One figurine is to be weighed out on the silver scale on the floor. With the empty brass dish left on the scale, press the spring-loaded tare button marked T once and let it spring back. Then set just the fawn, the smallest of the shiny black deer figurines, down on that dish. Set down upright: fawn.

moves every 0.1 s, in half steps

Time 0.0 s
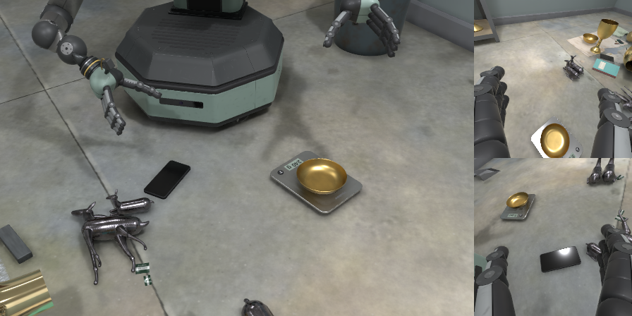C540 R438693540574552457444512418126t500425645i523574647m500574647r477574647e363675638 L574639525492540409400497508126t500576645i523426647m500426647r477426647e580537606

R500498500 L499498502
hold
L500502500501500503500
L498506499502498505500
L496510500503496508500
L493514501505496513500
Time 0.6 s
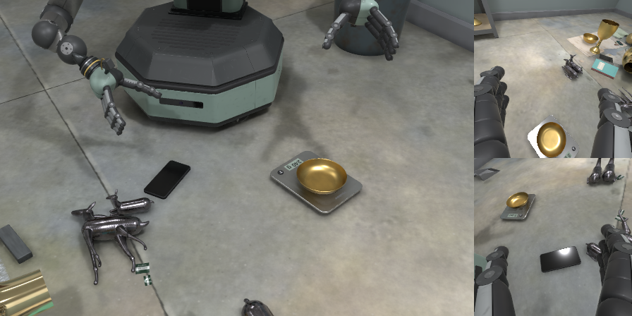C540 R438692540574552457444512418126t500425645i523574647m500574647r477574647e363675638 L573641525492541409400492506126t500576645i523426647m500426647r477426647e581538605

L492518498505494518500
L490524498506492520500e519516498
L489530499509492524500e521520499
L487532500510490527500e520520494
L483536499512488530500e521522492
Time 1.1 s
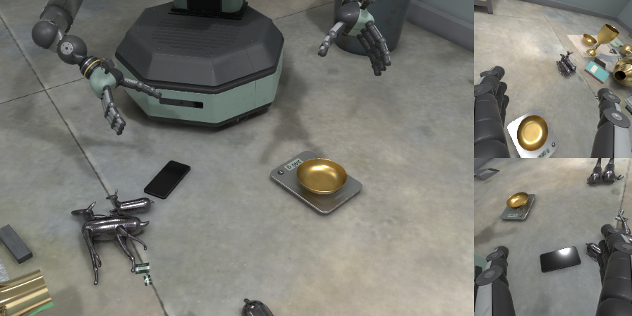C540 R438692540574552457444512418126t500425645i523574647m500574647r477574647e363675638 L570650525489546412405470496126t500576645i523426647m500426647r477426647e586543604

L483538499513486535500
R499500502 L481540498514486537500
L478544499515484538500e525532489
L476544500515482540500e528536493
L473546501517478543500e528538493
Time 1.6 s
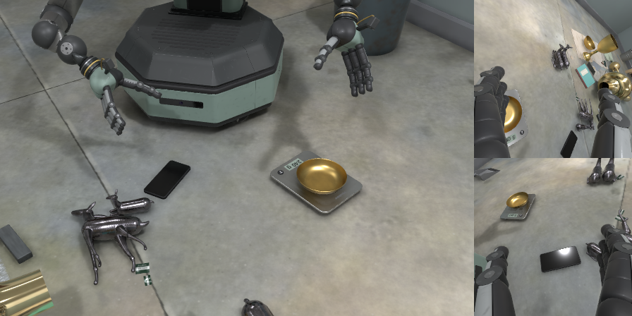C540 R438693540574552457444512418126t500425645i523574647m500574647r477574647e363675638 L564662524485552416424440477126t500576645i523426647m500426647r477426647e593551602

L471548500519476544500e527540490
L470546499518476546500e528544491
L470548499520474547500e528546493
L467546500521470550500
L465544499521468550500
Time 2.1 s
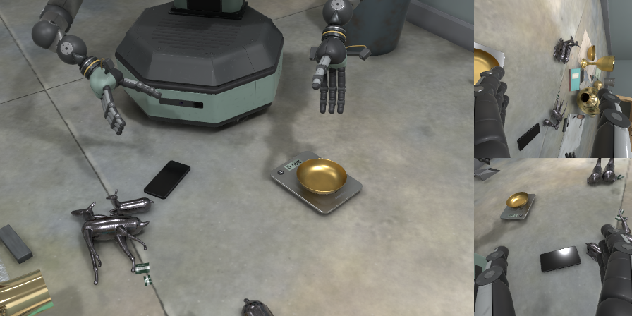C540 R438693540574552457444512418126t500425645i523574647m500574647r477574647e363675638 L556675524481559422466421449126t500576645i523426647m500426647r477426647e601564600

L465544499521468550500
L465542499521466550500
L466540497523462550500
L466538497522460552500
L466536497524458553500
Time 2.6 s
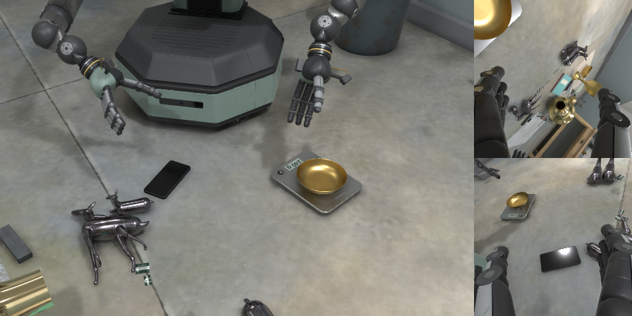C540 R438693540574552457444512418126t500425645i523574647m500574647r477574647e363675638 L546687523478564426525431432126t500576645i523426647m500426647r477426647e607580599

L466534497524458553500
L469530496523456550500
L471530495523454550500
L474526494523454550500
L474524494523450550500
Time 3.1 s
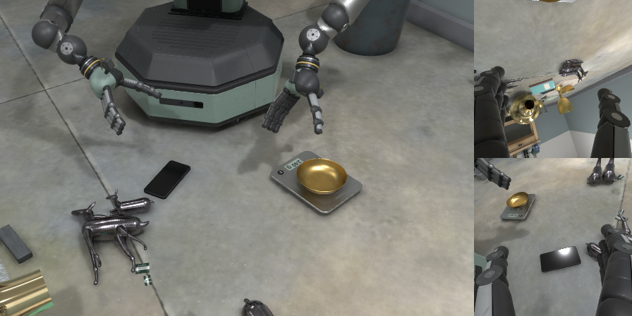C540 R438693540574552457444512418126t500425645i523574647m500574647r477574647e363675638 L538696521477568431577470444126t500576645i523426647m500426647r477426647e611599601

L476522495523448550500
L480522495522450548500
L485520495522450548500e497564512
L486518496522448548500e495566515
L491518496521446545500e496566518
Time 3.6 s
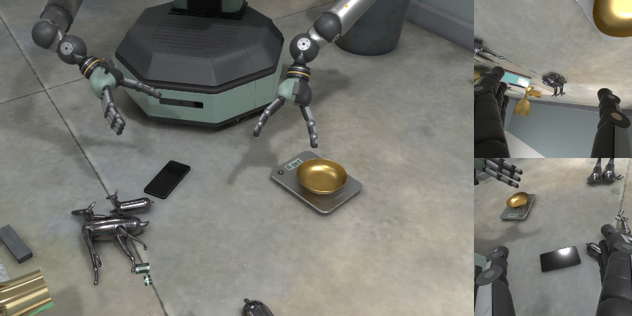C540 R438693540574552457444512418126t500425645i523574647m500574647r477574647e363675638 L534702520479572434598518488126t500576645i523426647m500426647r477426647e611617605

L492514494519448544500e492564518
L495514497520448542500e491562520
L500516500518448542500e487560523
L503514499517448539500e485558522
L504514502518450537500e484554519
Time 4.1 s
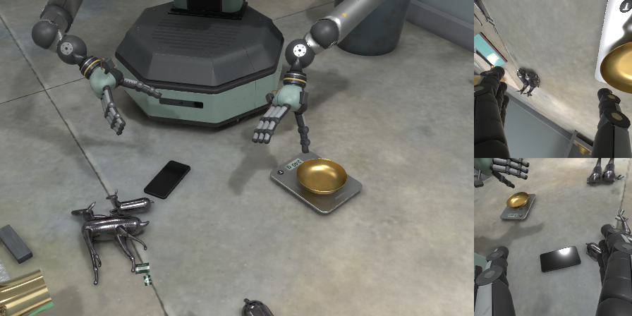C540 R438692540574552457444512418126t500425645i523574647m500574647r477574647e363675638 L533707520482575436577551539126t500576645i523426647m500426647r477426647e608633610

L504512500516450536500e484552519
L505514503515452534500e484550521
L507514503515454534500e482546520
L509514504514456531500e482542520
L510514507513458528500e483538518
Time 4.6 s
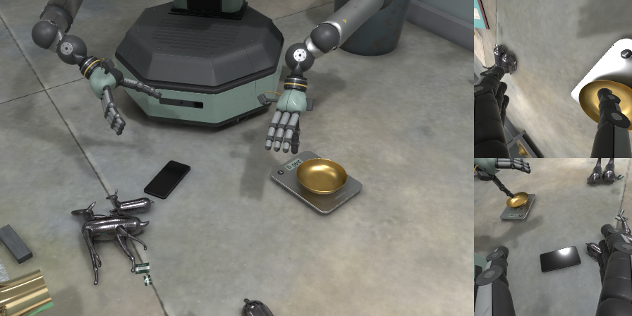C540 R438692540574552457444512418126t500425645i523574647m500574647r477574647e363675638 L535711521485579440534561572126t500576645i523426647m500426647r477426647e604645616

L510514507512460526500e481536518
L510512507511462523500e481534518
L510510507510466520500e482530516
L509510509509468519500e484526515
L507510508508470517500e485524513
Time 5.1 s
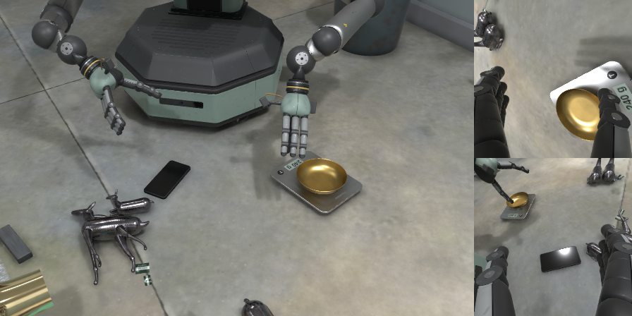C540 R438693540574552457444512418126t500425645i523574647m500574647r477574647e363675638 L538715523489582443496557582126t500576645i523426647m500426647r477426647e599654620

L507510508508474515500e488522512
L507506508508478512500e488518508
L506506507507482510500
L505504504503486508500
L505504504502488505500
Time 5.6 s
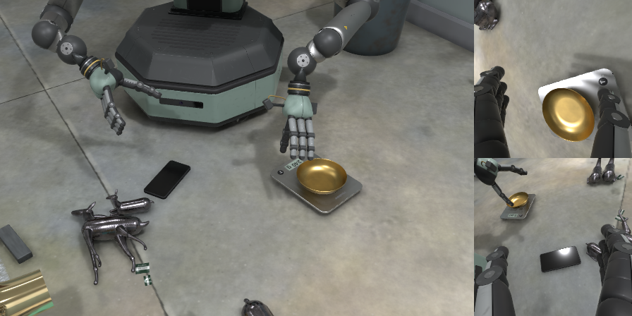C540 R438693540574552457444512418126t500425645i523574647m500574647r477574647e363675638 L540717525490583446475551583126t500576645i523426647m500426647r477426647e596658623

L503502503502492505500
L501500503501496503500
hold
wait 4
L500496500
hold
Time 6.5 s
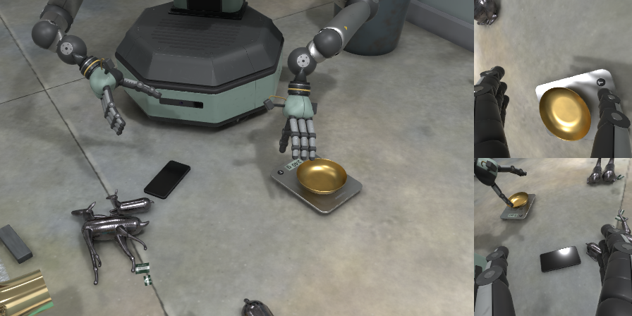C540 R438693540574552457444512418126t500425645i523574647m500574647r477574647e363675638 L540717525490584446472550582126t500576645i523426647m500426647r477426647e596659623

hold
L498502499
L498520495
L499540493
L497552492
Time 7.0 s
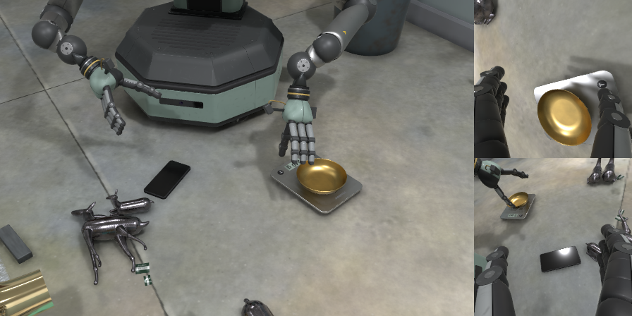C540 R438693540574552457444512418126t500425645i523574647m500574647r477574647e363675638 L540722524490584446472550582126t500576645i523426647m500426647r477426647e594661624

L497552492
L499540493
L500524496
L501516498
L500514500
